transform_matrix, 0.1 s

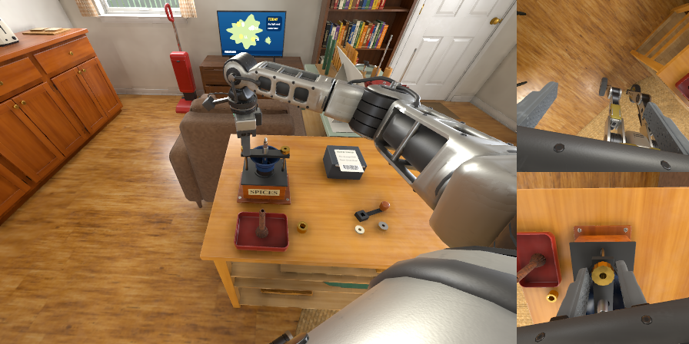R 537 -207 185, 0 0 -100, 96 -29 0, 34. L 417 288 426, 0 0 -100, 0 -100 0, 110. Base. Head -27 46. Camera 112 -36 548, 62 -31 -72, -45 -89 0
right matrix: 0.291 0.957 0.002 0.537 0.957 -0.291 -0.002 -0.207 -0.001 0.003 -1.000 0.185; gripper: 0.034
left matrix: 1.000 -0.001 -0.001 0.417 -0.001 -1.000 -0.002 0.288 -0.001 0.002 -1.000 0.426; gripper: 0.110
base: 0.000 0.000 0.000
head: -0.465 0.797

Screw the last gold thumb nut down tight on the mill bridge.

right matrix: -0.227 0.974 0.003 0.537 0.974 0.227 -0.001 -0.207 -0.001 0.003 -1.000 0.185
